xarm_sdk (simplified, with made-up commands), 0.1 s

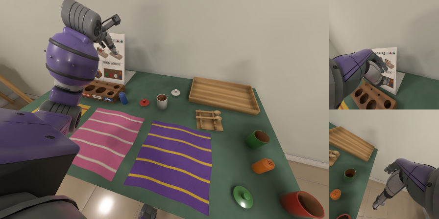R 476 -329 232, 0 0 -100, 100 0 0, 96, tips 15 -12 123, 21 106 124, 4 106 125, -13 107 122. L 539 505 257, 45 12 -89, -45 -83 -34, 21, tips 15 -29 124, 23 -64 126, 6 -65 125, -10 -40 66. Base. Head 28 48. Camera 168 37 449, 59 31 -74, 47 -88 0
right.set_servo_cartesian([476.3, -329.4, 232.3, -179.8, 0.1, 90.0])
right.set_gripper_position(850)
right.move_thumb(15.0, -12.0, 123.1)
right.move_index(21.1, 105.6, 124.2)
right.move_middle(4.0, 106.3, 125.3)
right.move_ring(-12.5, 106.7, 121.6)
left.set_servo_cartesian([539.1, 505.2, 256.9, -159.2, -18.4, -35.1])
left.set_gripper_position(182)
left.move_thumb(15.2, -29.0, 124.3)
left.move_index(23.3, -64.5, 125.5)
left.move_middle(6.2, -64.7, 125.5)
left.move_ring(-9.8, -40.5, 65.9)
base.move(0.0, 0.0, 0.0)
head.move(28.1, 48.1)

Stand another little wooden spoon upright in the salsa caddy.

right.set_servo_cartesian([476.3, -329.5, 232.3, -179.9, 0.0, 90.0])
left.set_servo_cartesian([553.1, 457.0, 250.3, -161.2, -14.2, -38.7])
left.move_thumb(15.1, -29.2, 124.0)
left.move_index(23.4, -64.4, 125.6)
left.move_ring(-9.8, -40.5, 65.8)
